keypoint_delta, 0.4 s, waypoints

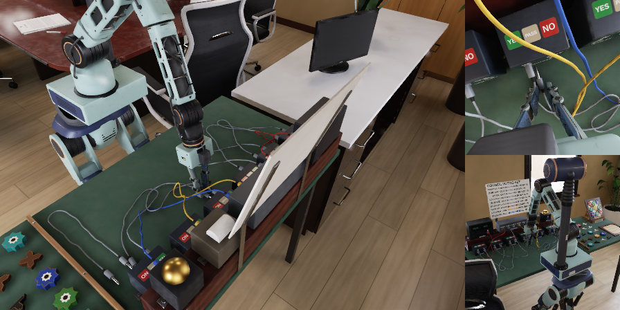R -70 808 725, 13 99 -12, -66 0 -75, 20. Base. Camera 833, 2 67 74, 100 -3 0

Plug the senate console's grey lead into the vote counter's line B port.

R500500499488500484515500515 B500500500
